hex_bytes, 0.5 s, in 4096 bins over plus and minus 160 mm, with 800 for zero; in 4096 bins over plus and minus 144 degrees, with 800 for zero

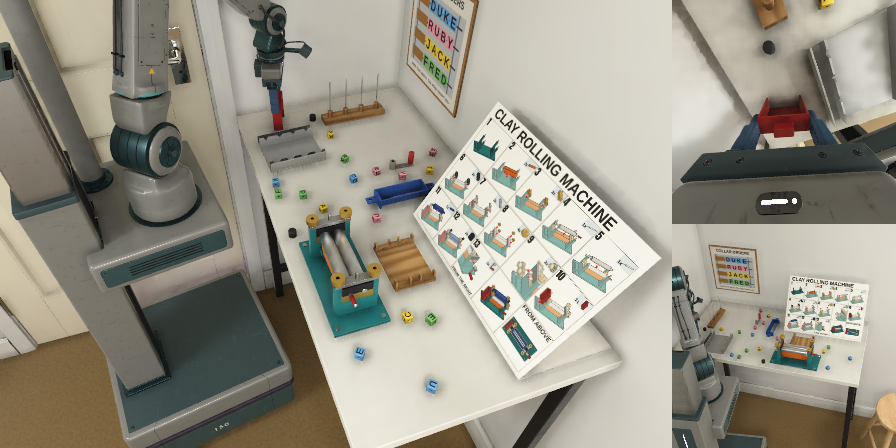R -160 725 1163, 0 100 0, 2 0 -100, 63. Camera 796, 0 72 70, 100 0 0

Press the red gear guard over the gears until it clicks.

85A92D4267FF80188C83D
